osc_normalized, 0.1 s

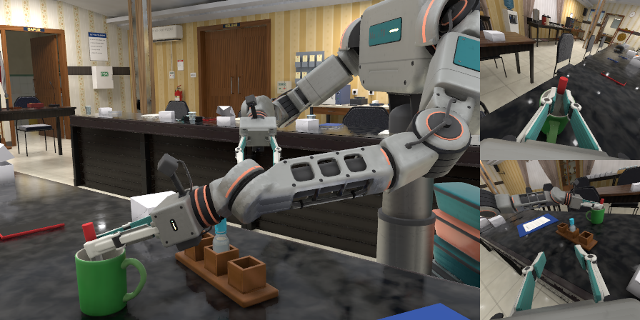R 499 174 171, 13 90 -41, 99 -14 0, 70. L 811 516 109, 91 -21 -36, -23 -97 0, 17. Camera 653 1242 374, -10 -98 -18, -99 10 -1

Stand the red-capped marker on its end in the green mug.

[0.000, 0.000, 0.000, 0.000, 0.000, 0.000, 0.03, 0.000, 0.000, 0.000, 0.000, 0.000, 0.000, 0.61]
